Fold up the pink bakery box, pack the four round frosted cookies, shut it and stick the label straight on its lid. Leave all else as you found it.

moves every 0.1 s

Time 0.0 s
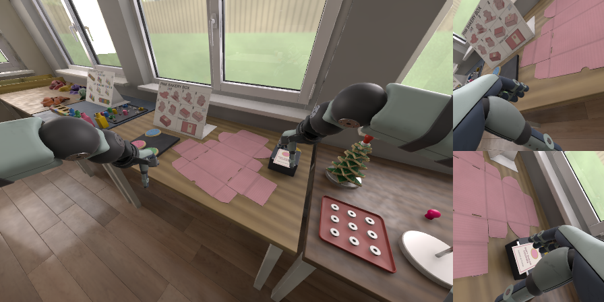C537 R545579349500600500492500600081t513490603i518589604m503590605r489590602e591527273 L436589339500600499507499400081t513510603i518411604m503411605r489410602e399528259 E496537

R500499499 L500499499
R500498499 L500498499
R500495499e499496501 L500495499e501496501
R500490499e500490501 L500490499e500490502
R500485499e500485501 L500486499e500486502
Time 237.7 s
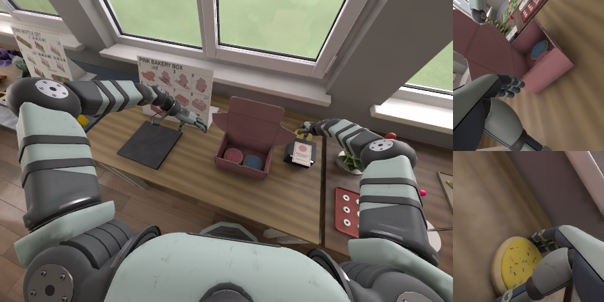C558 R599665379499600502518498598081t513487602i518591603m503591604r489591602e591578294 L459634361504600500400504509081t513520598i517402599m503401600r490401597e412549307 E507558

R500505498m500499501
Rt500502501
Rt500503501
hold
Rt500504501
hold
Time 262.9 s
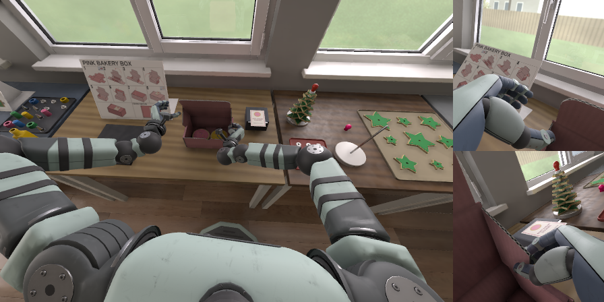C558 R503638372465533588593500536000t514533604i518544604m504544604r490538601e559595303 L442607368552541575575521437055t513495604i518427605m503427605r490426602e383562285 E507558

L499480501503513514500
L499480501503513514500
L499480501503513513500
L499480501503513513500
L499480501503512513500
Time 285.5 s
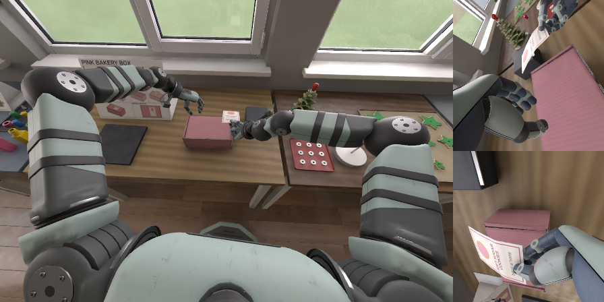C558 R500623361442513580500599484000t513532604i521541605m505541605r492535549e583563298 L462623379503600497405502470027t513480604i518441605m504440605r489439602e421546309 E507558

R453500494491500501500 L508498507498516501500i500498500m500499500
R455503502490500501500 L508498507498516501500
R464505505491500500500 L507498505499513501500
R474503505493500500500 L505499503499510500500
R487501502 L503498500
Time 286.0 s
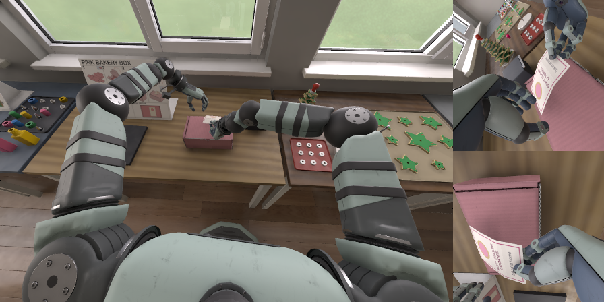C558 R480626362442525578499595469000t513532604i521541605m505541605r492535549e563563304 L465623382501600493400500494030t513482604i518440605m504439605r489439602e430558315 E507558

hold
R501499499500500501500
R502498499
hold
hold
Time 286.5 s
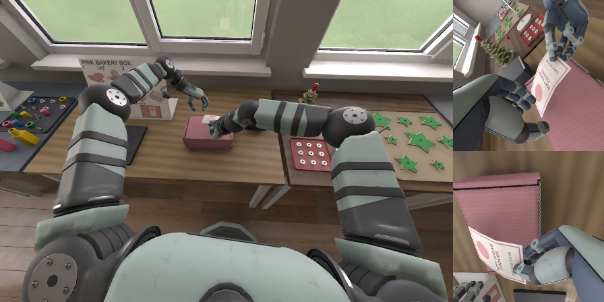C558 R480626363442524577498595469000t513532604i521541605m505541605r492535549e562563304 L465622383501600493400500494030t513482604i518440605m504439605r489439602e430558316 E507558

hold
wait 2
R502507501503500498500 L505502497
R502515503506500497500 L509505496
R502518503507499497500 L510507495
R502517503506499497500 L510506495
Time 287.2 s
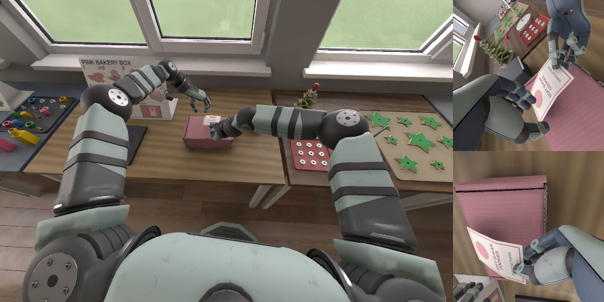C558 R481631364442521579502597475000t513532604i521541605m505541605r492535549e561566305 L468624382501600493400500494030t513482604i518440605m504439605r489439602e431559316 E507558

R502513501500500498500 L510505496
R501509499494500499500 L510506496
R501504498490500500500 L511506495
R501502497488500500500 L510506495
R501500498488500501500 L510506496500500501500
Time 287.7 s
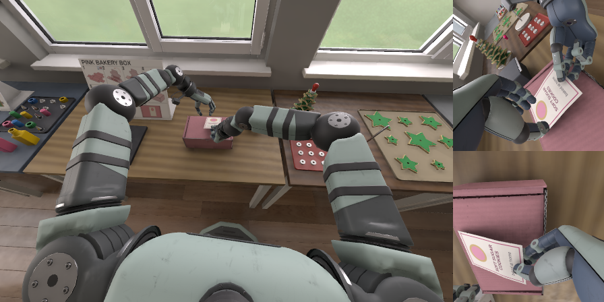C558 R481636364442531576504594465000t513532604i521541605m505541605r492535549e558567305 L473628380501600493400500494030t513482604i518440605m504439605r489439602e433559316 E507558

R500500498488500501500 L510506496
R500500497488500501500 L510505496
R501500497488500501500 L510506495
R501501497488500501500 L510506496
R500501498488500500500 L509506496
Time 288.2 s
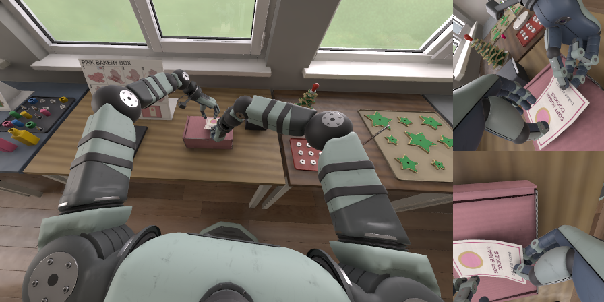C558 R481637363442546567503583445000t513532604i521541605m505541605r492535549e554567306 L478632379500600493400500494030t513482604i518440605m504439605r489439602e436560317 E507558

R501501498490500500500 L508505496
R501500498493500500500 L506503496
hold
Rm499496498r500501499 L501499498
hold
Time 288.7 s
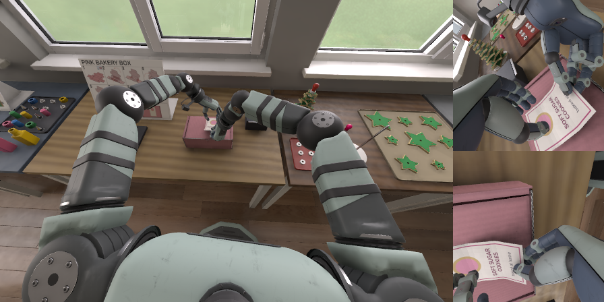C558 R481638363442554561503577436000t513532604i520541605m505541605r492535548e550567305 L481634378500600493400500494030t513482604i518440605m504439605r489439602e437560317 E507558

hold
hold
hold
R501499498 L501498498
hold
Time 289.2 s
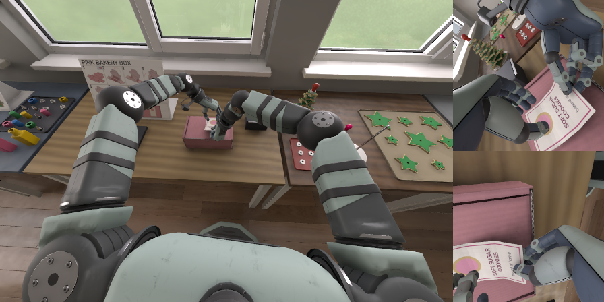C558 R481638363442553561503577436000t513532604i520541605m505541605r492536548e550567305 L481634378500600493400500494030t513482604i518440605m504439605r489439602e437560317 E507558

hold
R501499498
hold
L501501497
L501510496
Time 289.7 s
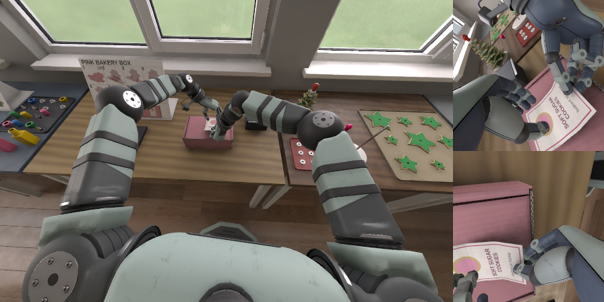C558 R481638363442553561503577436000t513532604i520541605m505541605r492536548e550567305 L481634378500600493400500494030t513482604i518440605m504439605r489439602e437560317 E507558

L500520496501500500500
R501499500 L501520497
R501499503 L501514497
R501499503 L501509498
R501499502 L500507498
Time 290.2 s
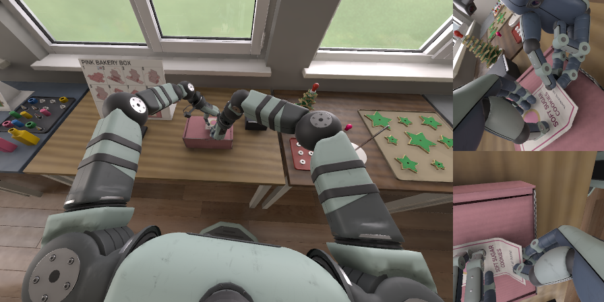C558 R481638364442554561503577436000t513532604i521543606m505540604r492536548e548567306 L481642378500600494400500494030t514482604i518439605m504439605r489439602e437565318 E507558

Rt499506498i498494498 Lt499500500
L500505497
hold
Lt498499500m499499501
R501498499t499505499i498495498m500499499
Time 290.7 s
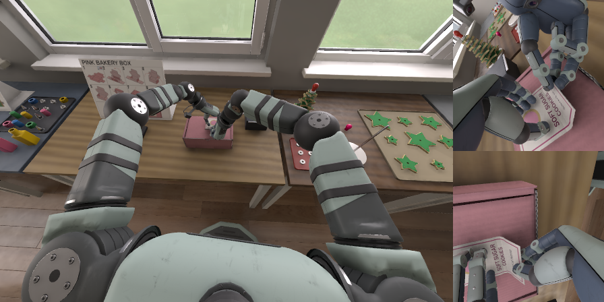C558 R481638365442554561503577436000t514531604i521543606m505540604r492536548e548567306 L481642378500600494400500494030t514483604i518440605m504440605r489439602e437565318 E507558

R501494501t500502500i499499500
R501491502t500500499i500501500m500501500
R501492501t500500499
Rt499499500i500499500m500502501
R502497495t499498500i499499500m500502500 Lt498498500m500499502
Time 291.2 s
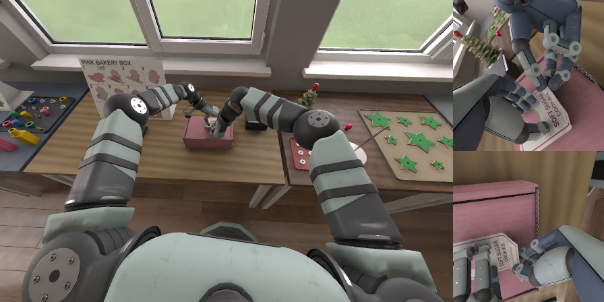C558 R481636366442554561503577436001t514530604i522546607m505541604r492536548e547566306 L481642378500600494400500494030t513483604i518440605m503440605r489439602e437565318 E507558

R503498491t500497500i500503500m500504500
R503498489t500493500i498504498m500509500r500499502
R504497488t499492501i498509497m500512500r500499504 Lm500498502
R504497488t499495500i497509496m500511499r500499504
R504497486i497505495m501505500r500499504 Lt498499500
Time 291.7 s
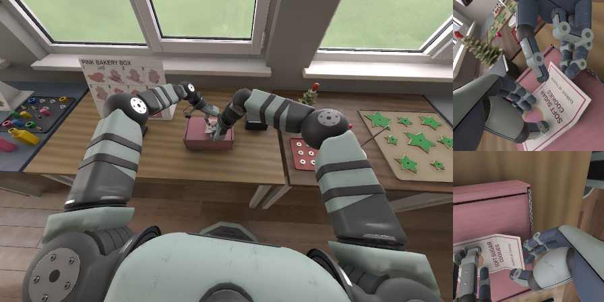C558 R482636362442553562503577436022t513523605i521559606m505554605r492535551e552566305 L481642378501600494400501495028t512481604i518440605m504441605r489439602e437565318 E507558

R506498481t500501500m501500501r500499504 Lt498500500m499496502
R509499477t500502500i498497498
R510499475i498495498 Lt499501500m499495502
R510499474i498493499 Lm499494502
R508498479i499494501 Lt499502500
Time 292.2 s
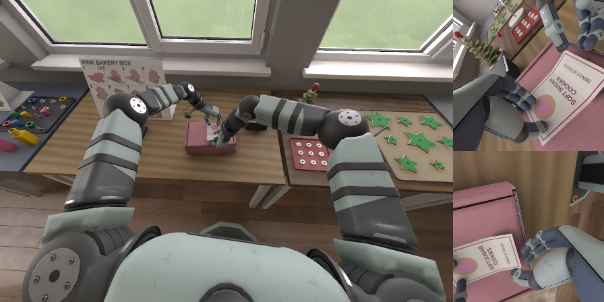C558 R485635352441553561503577436019t513524604i519558602m506555606r492534555e562565305 L481642378501600495400501494027t512480604i518440605m504441605r489439602e437565318 E507558

R506500488499500500500i501496502 Lm499494502
R503501495i501498502 Lt500503500
Lm499494503
Lm499493503
Lt501503501
hold
Lm499492503
R500501500
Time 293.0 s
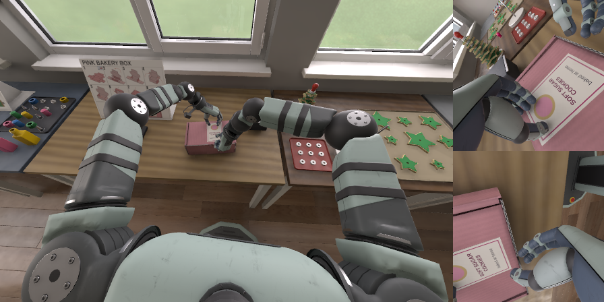C558 R487635349441553561503577436017t513524604i519554605m506554606r492534555e565565305 L481642378501600495400501494029t512482605i518440605m503441605r489439602e437566319 E507558

R500501501 Lt502503500m499492503
Lm499491503
hold
hold
hold
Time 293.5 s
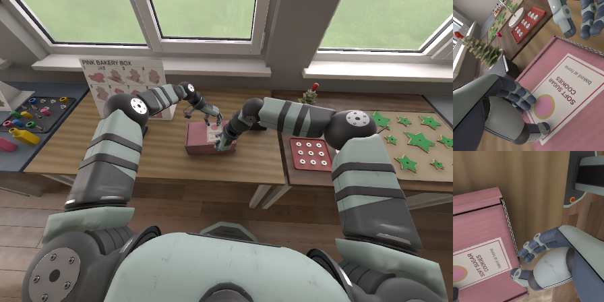C558 R487636349441553561503577436017t513524604i519554605m506554606r492534555e564565305 L481642378501600495400501494031t513484604i518440605m503440605r489439602e437566319 E507558

R501504487501500500500 Lt500500501m499491503
R502510476503499501500 Lm499490503
R503521479505497502500 Lt500499500
R503531489508496502500
R502536494509496502500
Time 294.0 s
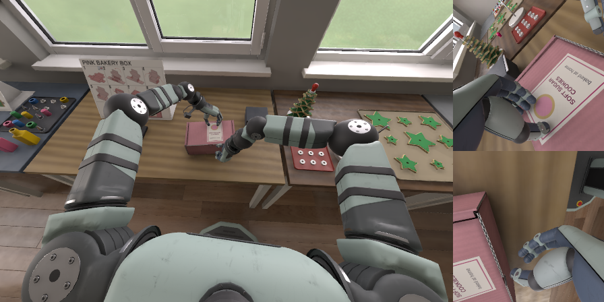C558 R487646341438546563503582444017t513524604i519554605m506554606r492534555e570571304 L481642378501600495400501494031t513483605i518440605m503440605r489439602e437566319 E507558

R502534496509496502500
R501523503506497502500 Lt500499500
R500512509503498501500 L500505499m500490503
R500504509 L500500499
R500501505 L500496499499498501500t499499500
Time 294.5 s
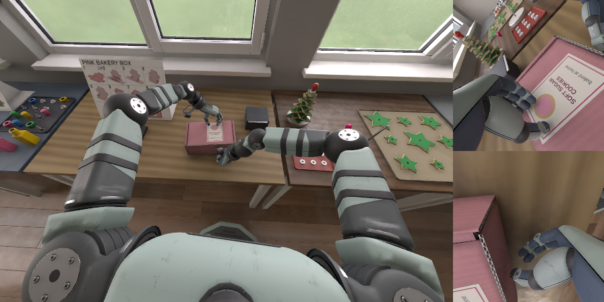C558 R487654343434540564504587450017t513524604i519554605m506554606r492534555e571579303 L481642378501600494400500494032t513482605i518440605m503436606r489439602e437565318 E507558

R500499503 L503495494499494500500
R500498501 L505497489499491500500m500497501
R500498501 L503501491500493500500m500502500
R501499502 L501506495m500507498
L501506495500499500500m500507498
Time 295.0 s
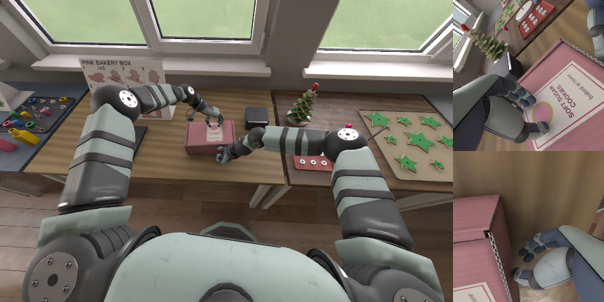C558 R487654345434540564504587450016t512526604i519554605m506554606r492534555e570579303 L482642376502600494401501484033t512482605i518440605m503433607r489439602e435560317 E507558

L500505491m500508498
R500500500t501498501 L499504485m500507499
L499504481m501505499
Rt502497501 L500503479m501503500e493491497
L501503479499500501500t501501500e493492497
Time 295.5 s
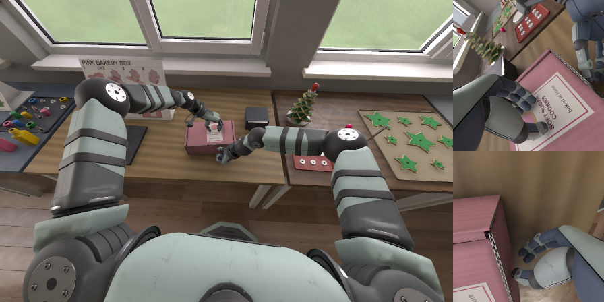C558 R487654345434540564504587450016t512526604i519554605m506554606r492534555e570579303 L483643368502600494401501483028t511481604i518440605m504442604r489439602e432554316 E507558

L501503480t502501500
L502503480t503501500m500499500
Rt502496500 L501503479m500498501
L501503480m500497501
L500503484t502501500m500497501
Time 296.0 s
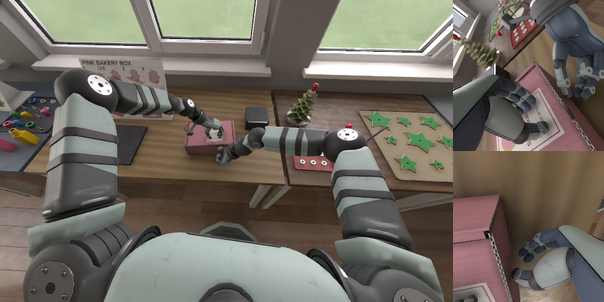C558 R487654345434540564504587450017t512525604i519554605m506554606r492534555e570579303 L483643358501600494401500483028t513482604i518440605m504442604r489439602e429549313 E507558

Rt502496501 L500503487m500496501
hold
Rt503496501 Lm500496501
Lm500496502
Rt503495501
R501498499 L500500498
R506492489t502495502e510501497 L500488497
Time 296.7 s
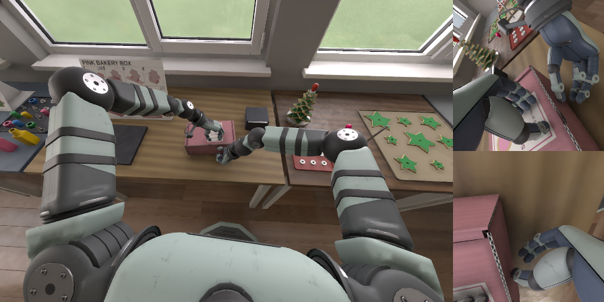C558 R487654344434540564504586450017t513524604i519554605m506554606r492534555e570579303 L483643356501600494401500483030t514482604i518440605m503440605r489439602e428547313 E507558

R512485479t502493501i501503500m500502499e521494494 L498475496t499502500i500497500m500494502r500498500
R519481475t499495500i501506500m500506499 L486472492t499506500i500494500m500494500r500494500
R524479479t498494499i500509500m500509500 L471477486t499509500i500491500m500493499r500491500
R526479482t498493499i500510500m500511500 L464481483t499511500i500490500m500492499r500490500
R526480483t499491499i500511500m500511500 L463482484t500511500i500489500m500490499r500489500
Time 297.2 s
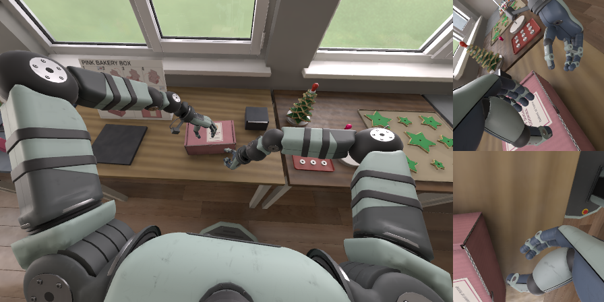C558 R498645334434540564504587450036t513515605i520563605m506563605r492534555e584573298 L473631351501600494401500483048t513491604i518431605m503430606r489430603e419537305 E507558

R526480483t500490500i500511500m500511500 L463482484t500511500i500489500m500489500r500489500
R527479483t500489500i500511500m500511500 L464482484t500512500i500489500m500489500r500489500
R527479483t500489500i500511500m500511500 L464482484500500500500t500512499i500492500m500489500r500490499
R525480483 L465483484t500511498i500490498m500489499r500490499
R521484487 L471486487t500510496i500489496m500489497r500489497e482494480
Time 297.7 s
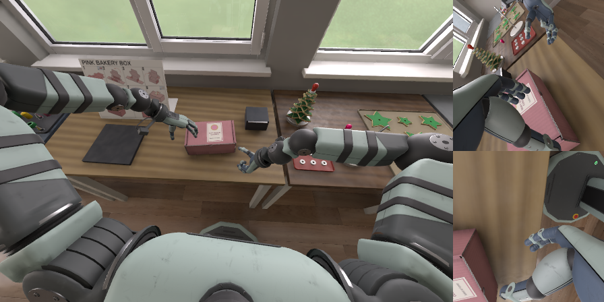C558 R512634325434540564504587450067t513500604i520580605m506580605r492534555e599565288 L452621343501600494401500483081t513508604i518414605m503413605r489413602e407529291 E507558

R515488491 L479490490t500510495i500488494m500490495r500489495
R508494495 L489495495i500492496m500493496r500492496
hold
hold
Lt500501500
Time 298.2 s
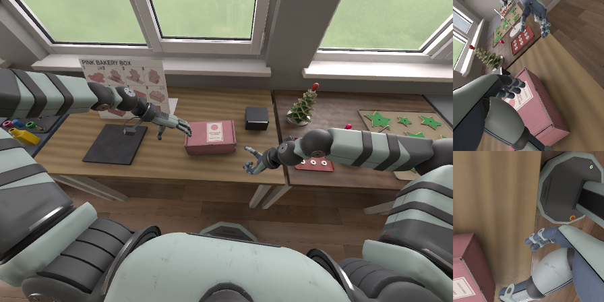C558 R516631323434540564504587450070t513498604i520581605m506581605r492534555e603563284 L447619341501600494401500483081t513518599i518403600m503403601r489402598e403528287 E507558

hold
hold
R500499498
R500499498
hold
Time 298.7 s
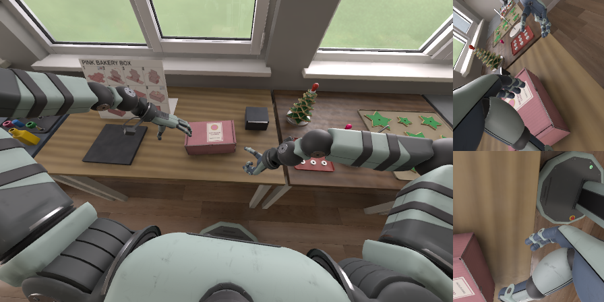C558 R516630323434540564504586450070t513498604i520581605m506581605r492534555e603563284 L447619341501600494401500483081t513518599i518403600m503402601r489402598e403528287 E507558

hold
hold
hold
hold
hold
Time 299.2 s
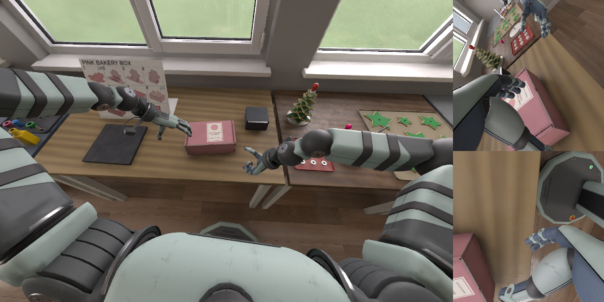C558 R516630323434540564504587450070t513498604i520581605m506581605r492534555e603563284 L447619341501600494401500483081t513518599i518403600m503402601r489402598e403528287 E507558

done
